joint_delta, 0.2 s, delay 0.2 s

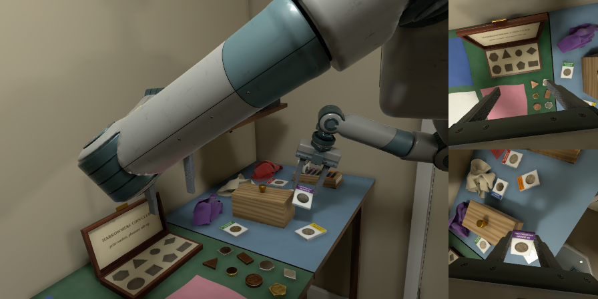R joints -10 24 -13 129 11 -95 94, 416 -283 122, 33 -4 -94, -89 -35 -29, 59. L joints 55 24 -65 91 58 -98 57, 614 122 216, 0 0 -100, 0 -100 0, 128. Torso joints 930. Base. Camera 8 659 589, 59 -75 -30, -80 -60 -8

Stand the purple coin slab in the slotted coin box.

R405618539503468687423494 L500500500499499501499500 B500500500
